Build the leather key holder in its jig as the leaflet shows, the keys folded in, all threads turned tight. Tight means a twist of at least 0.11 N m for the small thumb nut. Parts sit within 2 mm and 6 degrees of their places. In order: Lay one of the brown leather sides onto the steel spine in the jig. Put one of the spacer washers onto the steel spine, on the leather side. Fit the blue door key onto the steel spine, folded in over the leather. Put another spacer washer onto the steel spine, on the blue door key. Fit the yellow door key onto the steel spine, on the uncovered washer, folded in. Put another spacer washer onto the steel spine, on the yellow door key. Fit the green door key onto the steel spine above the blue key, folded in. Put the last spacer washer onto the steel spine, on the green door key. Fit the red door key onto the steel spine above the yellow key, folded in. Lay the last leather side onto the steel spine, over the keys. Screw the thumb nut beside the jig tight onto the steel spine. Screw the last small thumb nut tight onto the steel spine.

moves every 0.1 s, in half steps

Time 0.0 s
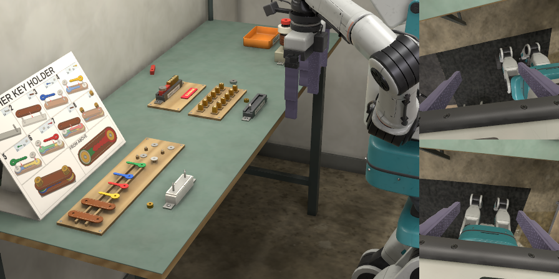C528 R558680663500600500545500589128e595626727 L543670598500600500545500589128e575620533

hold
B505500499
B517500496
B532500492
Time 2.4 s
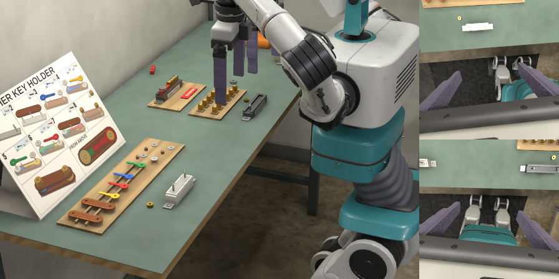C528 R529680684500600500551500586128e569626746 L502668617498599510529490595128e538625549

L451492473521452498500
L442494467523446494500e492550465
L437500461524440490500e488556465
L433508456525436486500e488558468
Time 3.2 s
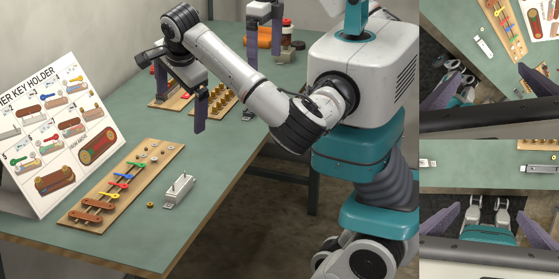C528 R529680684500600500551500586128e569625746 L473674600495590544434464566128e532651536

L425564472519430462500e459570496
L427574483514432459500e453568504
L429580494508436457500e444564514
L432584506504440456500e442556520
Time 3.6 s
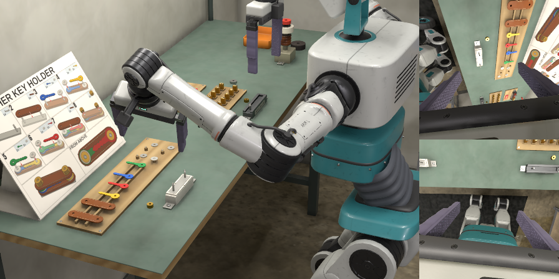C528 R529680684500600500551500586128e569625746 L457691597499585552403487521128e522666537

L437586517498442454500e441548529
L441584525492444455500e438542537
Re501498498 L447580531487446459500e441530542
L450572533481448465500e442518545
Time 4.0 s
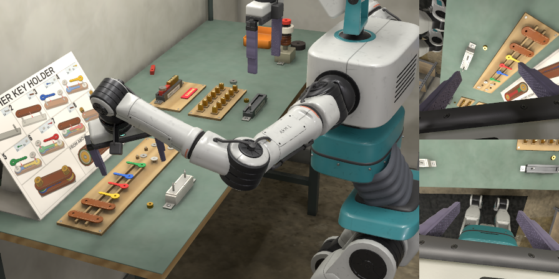C528 R528680684500600500551500586128e569625746 L445709602507587548404519480128e508675544

Re501498498 L450562533476448468500e442506552
L454556531472452473500e447498551
Re501498498 L458542525471456482500e455492551
Re497506500 L460532519470458487500e461486549
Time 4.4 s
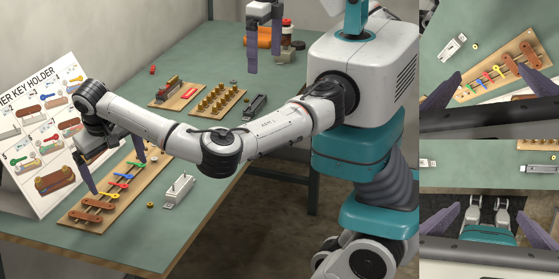C528 R529680684500600500551500586128e570625746 L435720608510594532423528443128e496675556

L461520514471458492500e467478548
L462510510471462497500e471476545
L464502502473464501500e477476540
L468496497476468503500e484476533
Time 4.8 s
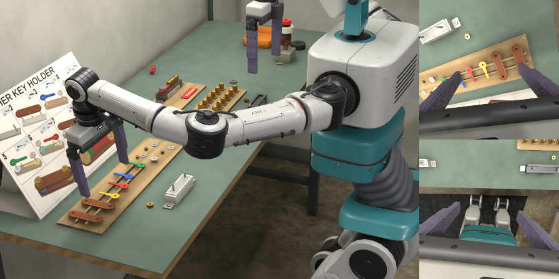C528 R529680684500600500551500586128e569626746 L427722610506599514444515418128e489670567

L471492497479472505500e488478528
L475490497483478507500e488482524
L480490493487482505500e491486520
L485492494489486505500e495488514
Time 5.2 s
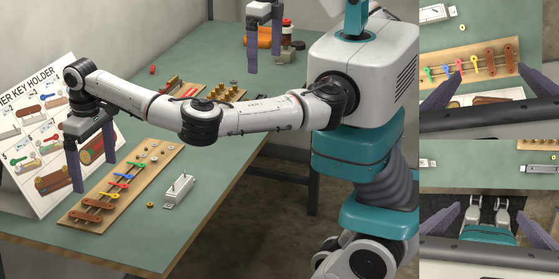C528 R528680684500600500551500586128e569625746 L422719609501600502458502409128e487666572

L492494497493492503500e496492509
L497496500e499496504
hold
hold
hold
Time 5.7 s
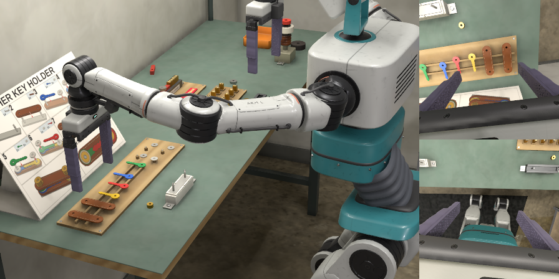C528 R529680684500600500551500586128e569626746 L421719609500600500460500408128e486665574

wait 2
L500502500500500500460
L501502498500500500460
L503502500499500502460
L503508502
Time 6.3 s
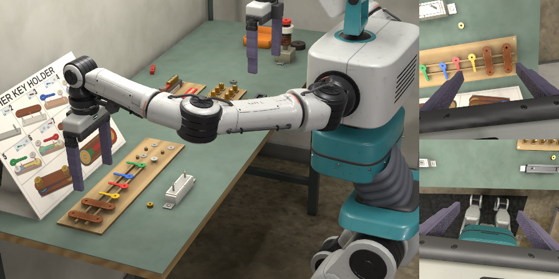C528 R528680684500600500551500586128e569626746 L421719608500600500460500408107e486665573

L502526501500500500460
L503546500500500500460
L503556500500500500469
L500558500
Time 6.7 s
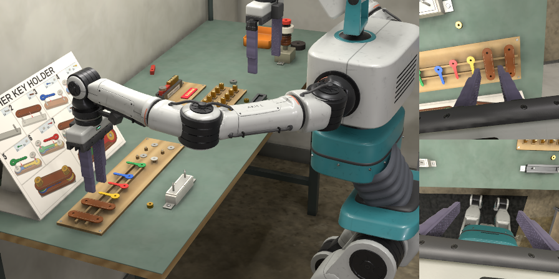C528 R528680684500600500551500586128e569626746 L422728609500600499460499408037e487668571

L499542502
L500522500
L500508500
hold
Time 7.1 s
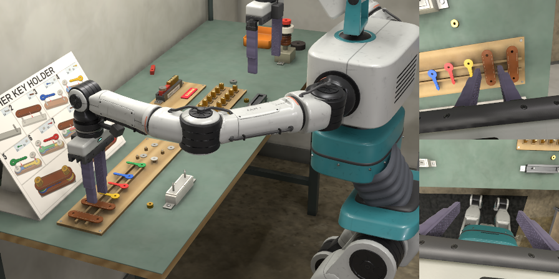C528 R529680684500600500551500586128e569626746 L422734609500600500460499408037e487670571

hold
L500502500
L498504499
L498512499
L500518500
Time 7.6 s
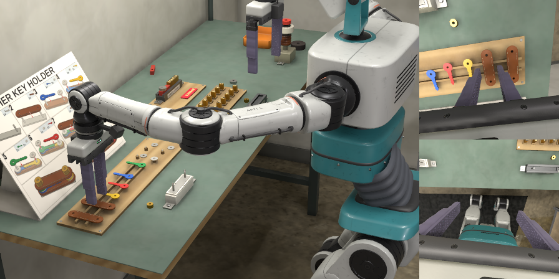C528 R529680684500600500551500586128e569626746 L422735609500600500460500408037e487671571

L500522500
L500520500
L500514500
L500508500
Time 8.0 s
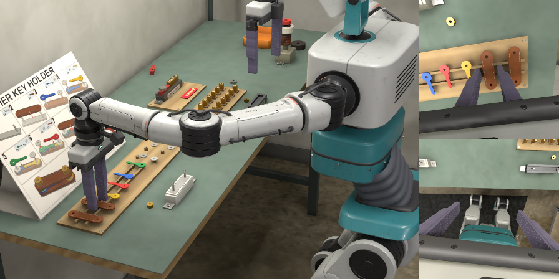C528 R528680684500600500551500586128e569626746 L422739609500600500460499408037e487672571

hold
L500504500501500498500
L500504500501500498481
hold
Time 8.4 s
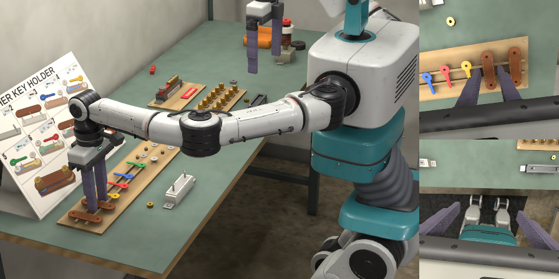C528 R529680684500600500551500586128e569626746 L422739609500600500460500408037e487672571

hold
hold
hold
hold
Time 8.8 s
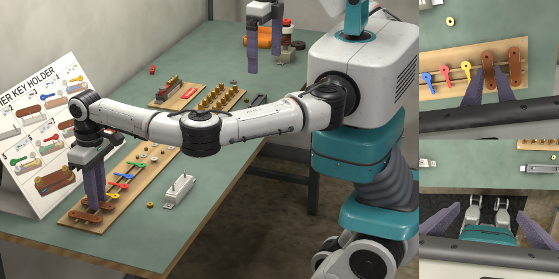C528 R529680684500600500551500586128e569626746 L422739609500600500460500408025e487672571

hold
hold
L502494501500502500490
L506480502500504500500
L518456505500516500500
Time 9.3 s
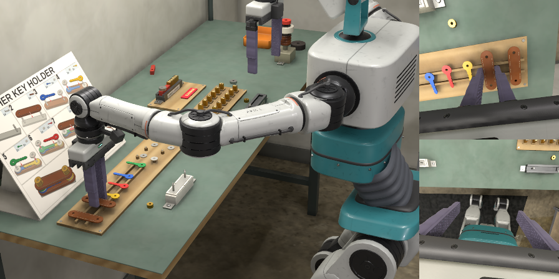C528 R528680684500600500551500586128e569626746 L423736609500600500457500409025e487672571

L538442512500534500500
L566456521500558500500
L588476527500580500500
L602492532500592497500
